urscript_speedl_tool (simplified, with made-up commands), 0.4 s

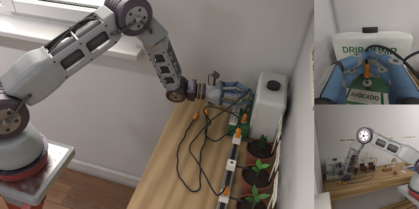R 319 694 895, 99 0 -16, -16 1 -99, 0, tips 18 -3 144, 18 6 145, -18 12 144, -18 -11 144. Base. Camera 809, 0 63 77, 100 0 0

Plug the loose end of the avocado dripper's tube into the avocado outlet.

speedl(in_tool([-0.021, -0.001, -0.001, 0.00, 0.00, 0.00]), a=5)
rq_move(255)
set_thumb([0.000, 0.000, 0.000])
set_index([0.000, 0.000, 0.000])
set_middle([0.000, 0.000, 0.000])
set_ring([0.000, 0.000, 0.000])
set_base([0.000, 0.000, 0.000])
